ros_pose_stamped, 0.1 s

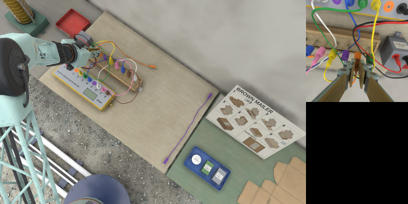R 770 511 161, 59 0 -80, 0 100 0, 11. Camera 419 0 1282, 26 8 -96, 58 -81 9
pose: {position: {x: 0.7698, y: 0.5112, z: 0.1613}, orientation: {x: -0.001, y: 0.950, z: 0.001, w: 0.313}}
gripper: {position: 0.0106}

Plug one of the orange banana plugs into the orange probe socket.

pose: {position: {x: 0.7699, y: 0.5112, z: 0.1487}, orientation: {x: -0.002, y: 0.953, z: 0.000, w: 0.303}}
gripper: {position: 0.0000}
